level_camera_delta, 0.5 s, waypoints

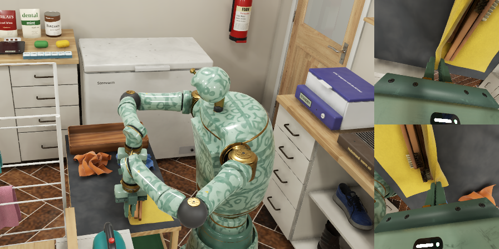R -141 1060 1391, -8 100 0, -99 -8 -15, 2. L -120 1085 1200, -3 100 -1, 96 3 27, 11. Base. Camera 1132, 4 50 87, 100 -8 0

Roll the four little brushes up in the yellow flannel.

R461501499501490491501 L484508496502499496496 B500500500
